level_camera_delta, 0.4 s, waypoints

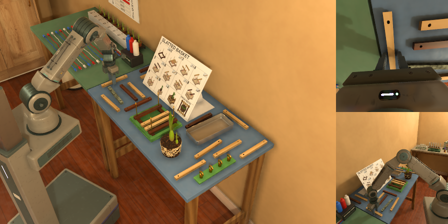R -348 1282 1724, 0 100 0, 59 -1 -81, 30. Base. Camera 1298, -1 66 75, 100 2 0

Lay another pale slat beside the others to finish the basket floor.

R500500500500500500470
